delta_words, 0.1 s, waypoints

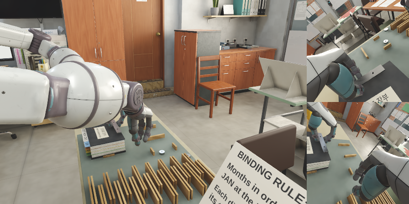R -57 415 734, -4 100 6, 46 -3 89, 14, tips 21 41 153, 33 75 154, 9 75 154. L -193 463 976, -1 100 0, -94 -1 -34, 17, tips 22 -37 153, 30 -75 154, 6 -75 155. Base. Camera 1351, -1 34 94, 100 2 0

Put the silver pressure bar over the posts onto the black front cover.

R left 1 tipaway 0 open 1i500500500m500500499 L down 4 tipaway 0 close 15t501488497i500506498m500504498 B499500500
